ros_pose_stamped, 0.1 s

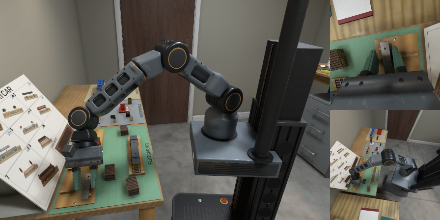R 514 371 31, -14 58 -80, 97 22 0, 34. Base. Camera 274 815 477, 3 -91 -42, -100 -4 1
pose: {position: {x: 0.5138, y: 0.3713, z: 0.0308}, orientation: {x: -0.592, y: -0.742, z: -0.195, w: 0.247}}
gripper: {position: 0.0337}
base: {forward: 0.0000, left: 0.0000, turn_left: 0.000}

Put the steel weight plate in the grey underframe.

pose: {position: {x: 0.5143, y: 0.3703, z: 0.0315}, orientation: {x: -0.589, y: -0.738, z: -0.203, w: 0.257}}
base: {forward: 0.0001, left: 0.0000, turn_left: 0.000}
